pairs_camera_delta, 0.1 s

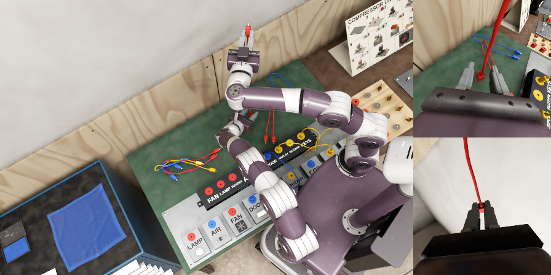R 130 -324 1137, 18 -91 37, -98 -12 17, 15. L 197 -109 1592, 55 -50 67, 82 46 -33, 36. Base. Camera 1554, -12 -39 -91

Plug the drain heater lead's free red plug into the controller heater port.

R: position x=+0 y=+0 z=+0 rotation rx=+0.0 ry=+0.0 rz=-0.1 grip=-15 | L: position x=+0 y=+6 z=+6 rotation rx=-6.1 ry=-6.1 rz=-4.3
